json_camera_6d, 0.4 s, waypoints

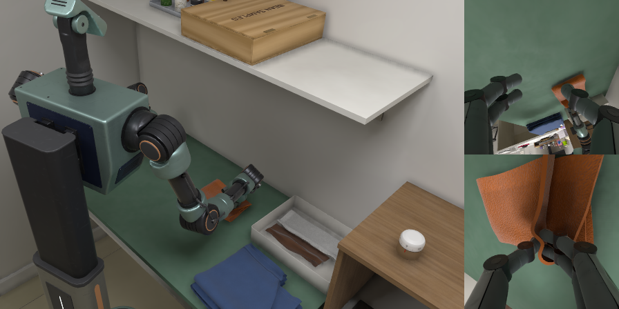R -22 190 1784, -38 47 80, 57 80 -19, 0, tips 0 -7 146, 12 5 148, -12 6 147. L -321 -52 1935, 35 91 23, 91 -39 14, 51, tips 0 34 145, 12 -33 147, -12 -34 147. Base. Camera 1243, 4 -81 -58
{"right": {"position": [-0.022, 0.190, 1.784], "rotation": [0.725, -0.380, 0.574, 0.571, 0.798, -0.194], "gripper": 0.000, "thumb": [0.000, -0.007, 0.146], "index": [0.012, 0.005, 0.148], "middle": [-0.012, 0.006, 0.147]}, "left": {"position": [-0.321, -0.052, 1.935], "rotation": [-0.214, -0.163, 0.963, 0.911, -0.389, 0.137], "gripper": 0.051, "thumb": [0.000, 0.034, 0.145], "index": [0.012, -0.033, 0.147], "middle": [-0.012, -0.034, 0.147]}, "base": [0.000, 0.000, 0.000]}

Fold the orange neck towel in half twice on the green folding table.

{"right": {"position": [-0.019, 0.193, 1.783], "rotation": [0.725, -0.380, 0.574, 0.571, 0.798, -0.194], "gripper": 0.000, "thumb": [0.000, 0.011, 0.137], "index": [0.012, -0.009, 0.140], "middle": [-0.012, -0.008, 0.141]}, "left": {"position": [-0.321, -0.052, 1.935], "rotation": [-0.214, -0.163, 0.963, 0.911, -0.390, 0.136], "gripper": 0.051, "thumb": [0.000, 0.034, 0.145], "index": [0.012, -0.033, 0.147], "middle": [-0.012, -0.034, 0.147]}, "base": [0.000, 0.000, 0.000]}
